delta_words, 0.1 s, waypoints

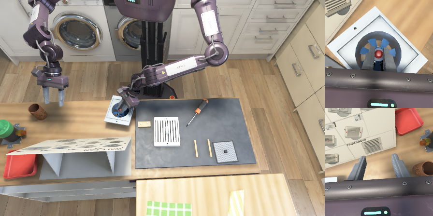R -437 774 451, -11 76 -64, -98 0 18, 53. L -178 935 507, -51 80 -32, -54 -1 84, 16. Base. Camera 1000, 4 87 49, 100 -4 0

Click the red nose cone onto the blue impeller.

R right 0 tipaway 0 L right 0 tipaway 0 open 14 B500500500
